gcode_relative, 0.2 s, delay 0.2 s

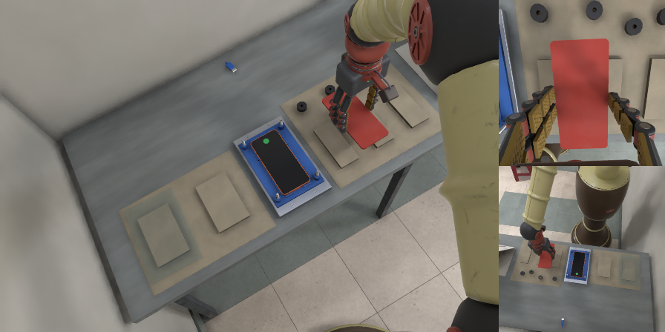R 406 -522 90, -1 0 -100, -43 -90 0, 71. Base. Camera 236 -27 900, 33 -29 -90, -82 -55 -13

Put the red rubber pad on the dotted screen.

G91 G1 X22.9 Y37.2 Z0.2 A0.0 B0.2 C-0.2 S63.1
